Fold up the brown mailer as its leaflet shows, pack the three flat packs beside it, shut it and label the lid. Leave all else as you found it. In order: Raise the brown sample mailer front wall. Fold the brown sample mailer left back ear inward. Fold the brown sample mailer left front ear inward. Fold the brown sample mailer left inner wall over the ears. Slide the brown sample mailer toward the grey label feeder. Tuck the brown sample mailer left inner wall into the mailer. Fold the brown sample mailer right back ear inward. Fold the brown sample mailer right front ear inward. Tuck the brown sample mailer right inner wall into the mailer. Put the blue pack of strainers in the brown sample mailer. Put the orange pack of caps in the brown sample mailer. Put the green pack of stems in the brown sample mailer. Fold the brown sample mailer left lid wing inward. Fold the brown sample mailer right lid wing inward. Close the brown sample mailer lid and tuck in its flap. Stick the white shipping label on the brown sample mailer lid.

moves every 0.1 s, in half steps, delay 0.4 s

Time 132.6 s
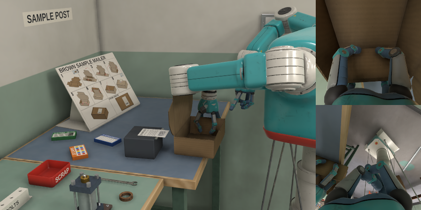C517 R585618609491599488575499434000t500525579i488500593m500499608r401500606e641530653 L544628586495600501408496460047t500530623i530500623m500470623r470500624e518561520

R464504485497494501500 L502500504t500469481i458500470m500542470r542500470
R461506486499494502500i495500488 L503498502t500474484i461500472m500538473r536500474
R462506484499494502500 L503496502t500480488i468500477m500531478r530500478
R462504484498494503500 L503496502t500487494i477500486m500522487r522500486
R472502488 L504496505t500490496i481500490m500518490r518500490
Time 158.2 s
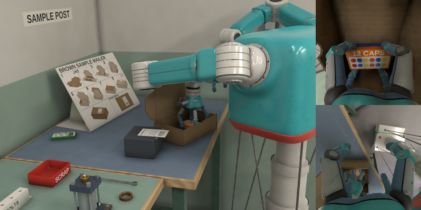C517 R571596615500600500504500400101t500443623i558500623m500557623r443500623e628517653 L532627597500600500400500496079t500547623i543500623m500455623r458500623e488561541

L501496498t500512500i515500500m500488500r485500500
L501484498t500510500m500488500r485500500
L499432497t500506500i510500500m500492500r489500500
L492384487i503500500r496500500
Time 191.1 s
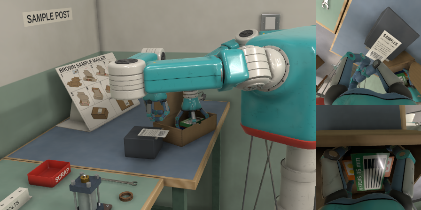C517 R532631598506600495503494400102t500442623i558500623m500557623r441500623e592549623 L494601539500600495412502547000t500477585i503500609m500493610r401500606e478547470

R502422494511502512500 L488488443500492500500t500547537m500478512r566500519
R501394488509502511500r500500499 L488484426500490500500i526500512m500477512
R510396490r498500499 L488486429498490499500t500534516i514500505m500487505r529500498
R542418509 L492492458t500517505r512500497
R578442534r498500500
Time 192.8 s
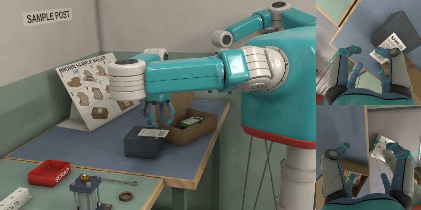C517 R566599628503600501540499408102t500442623i558500623m500557623r442500623e632524650 L496601535501600496405502531046t500529624i529500623m500470623r470500623e478547469

R501496498500498500500 L552518594505478503500
L548524589503480502500
L532554563501486498500
L509586533498494496500
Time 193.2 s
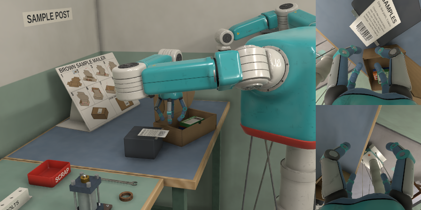C517 R574600649507600503574497433102t500442623i558500623m500557623r442500623e641526652 L509605559499600500401499513046t500529624i529500623m500470623r470500623e479554493

L495596514492498490500
L490586510489500485500
L494558505487500487500
L499532502491500489500
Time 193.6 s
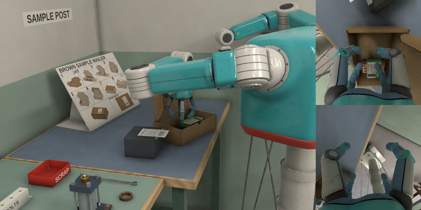C517 R575600649507600503575497434102t500442623i558500623m500557623r442500623e641526652 L519613578498600501400498498046t500529624i529500623m500470623r470500623e486560512

L501520498495500494500
Lt500502501
hold
Lr498500502
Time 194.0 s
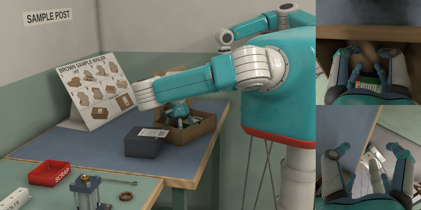C517 R574600649507600503575497434102t500442623i558500623m500557623r442500623e641526652 L517630580507600493400507497045t500529623i529500623m500470623r471500623e490569516

Lt500503502r497500502
Lt500504502r496500502
R496500502 Lr496500503
R495500504 Lt500505503r495500503
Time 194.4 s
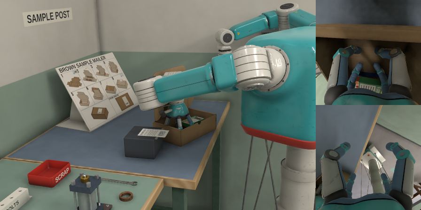C517 R575600648507600503575497434102t500442623i558500623m500557623r442500623e641526652 L517630581508599492400508496044t500528622i529500623m500470623r472500622e491569516

hold
Lt500506503r494500503
hold
Lt500507503r493500503
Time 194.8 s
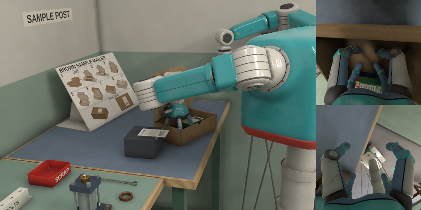C517 R574600649507600503575497434102t500442623i558500623m500557623r442500623e640526652 L517630581508599492400508496044t500528622i529500623m500470623r473500622e491569516

Rt500520500i481500500m500481500r495500501
Rt500527502i484500502m500484502r485500497 Lt500508503r492500503
Rt500521503m500487502r481500494 Lr491500503
Rt500527496i481500498m500481498r481500493
Rt500533484i481500497m500481497r482500492 Lt500509503r490500503
Rt500533482i482500496m500482496r486500493
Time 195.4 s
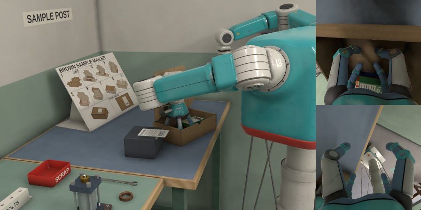C517 R574600649507600503575497434102t500442623i557500623m500557623r442500623e640526652 L517630581508599492400508496044t500527623i529500623m500470623r473500623e491569516

Rt500526483i482500494m500482494r489500494 Lt500510503r489500503
Rt500519487i483500493m500483493r491500495
Rt500516488i484500492m500484492 Lr488500503
Rt500515488i485500491m500485491r494500496 Lt500511503
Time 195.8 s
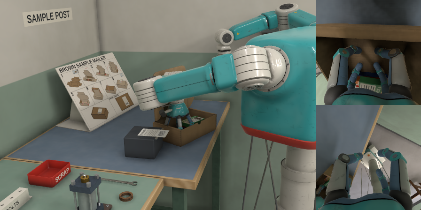C517 R574600649507600503575497434039t500481621i533500623m500533623r421500617e640526652 L517630581508599492400508496044t500528623i529500623m500470623r473500623e491569516

Rt500514487i486500490m500486490r494500496 Lr487500503
Rt500509488i487500489m500486489r495500496 Lt500512502
Rt500505489i487500488m500487489 Lr486500503
R478506514500494500500m500487489 Lt500513502
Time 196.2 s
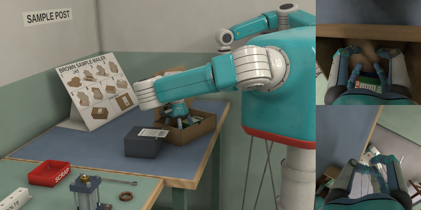C517 R574600649507600503575497434000t500510602i513500616m500513616r408500611e640526652 L517630581508599492400508496044t500528623i529500623m500470623r473500623e491569516

R440522541500486500500i488500489m500487489 Lr486500503
R410528557500480500500i488500488m500487489
R396518557500476500500 L497520493
R399508528499476502500 L497520493495500497500t500510503
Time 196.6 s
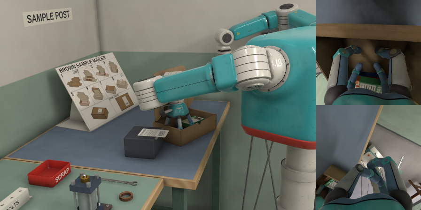C517 R574600649507600503575497434000t500522589i505500610m500507611r403500607e640526652 L517630581508599492400508496045t500529623i529500623m500470623r472500623e491569516

R413502482499482502500 Lt500501501i496500499m500504499r501500500
R454500454 Lt500495499i491500497m500510497r509500498
R509498451502506501500 Lt500490497i486500495m500515495r516500495
R547500452501518498500m500487488 Lt500492498i489500496m500511496r514500496
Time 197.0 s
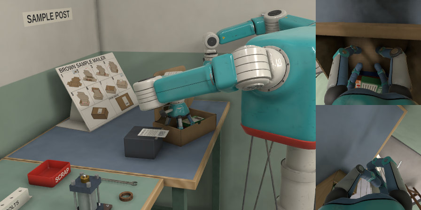C517 R558604659506600503583497445000t500523585i504500610m500507610r404500608e624533649 L518630581509599493400508497047t500531623i529500623m500470623r469500623e491569516

R553500447499524497500m500487489r498500498e539476517 Lt500496500i496500499m500503499r507500499
R542500435500526500500i488500488r496500496e525476510 Lt500507504i512500504m500488504r490500504
R526496426501528503500m500488489r495500496 Lt500512505i513500504
R509494424502532504500r495500496 Lt500514506r486500504
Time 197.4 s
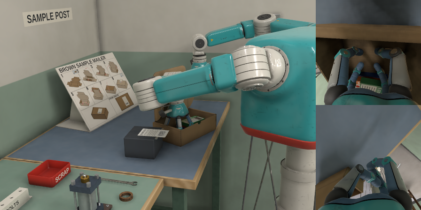C517 R548605652506600504586497449000t500523585i504500610m500507610r404500608e616535645 L517631581508599492400508496035t500526621i522500621m500478621r475500621e491569516

R488490426501534506500 Lt500515506r485500504
R469488435499534504500i488500488m500488489r494500494 Lt500515505r485500504
R457488449498532503500r494500494 Lt500515505r486500504
R448494462498530503500r491500491 Lt500513504r488500503
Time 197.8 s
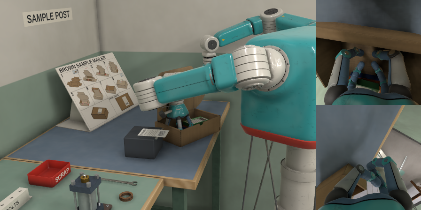C517 R557605641506600503576497435000t500523585i504500609m500507610r405500609e623530648 L517631580509599491400509496029t500520619i522500621m500478621r481500619e491569516

R450498481497528501500m500488489r495500495
R462500498497522501500i488500488 Lr489500503
R470500508 Lr489500503
R475500507t500501501m500488489 Lt500509503
